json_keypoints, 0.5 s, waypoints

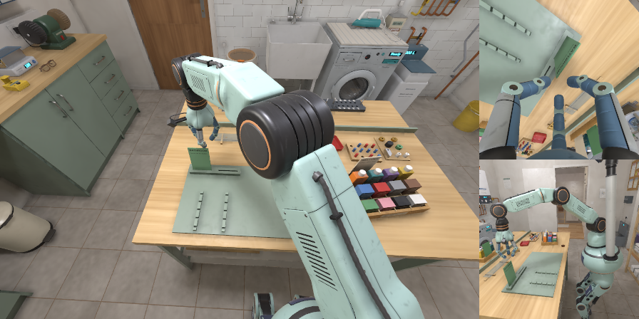R 520 363 193, 0 -1 -100, 100 3 0, 31, tips 0 -24 146, 20 11 146, -21 12 147. Base. Camera 47 214 683, 62 3 -78, 5 -100 0
{"arm": {"points": [520.1, 363.4, 312.6, 494.6, 361.9, 192.6, 545.7, 363.4, 192.6], "thumb": [0.0, -23.9, 146.4], "index": [20.0, 11.4, 146.4], "middle": [-20.8, 11.6, 146.6]}, "base": [0.0, 0.0, 0.000]}

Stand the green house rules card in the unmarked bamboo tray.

{"arm": {"points": [521.9, 397.6, 305.6, 497.2, 396.6, 185.4, 548.5, 397.1, 185.8], "thumb": [0.0, -24.0, 146.4], "index": [19.5, 11.1, 146.0], "middle": [-20.8, 11.5, 146.7]}, "base": [-0.1, -0.2, 0.000]}
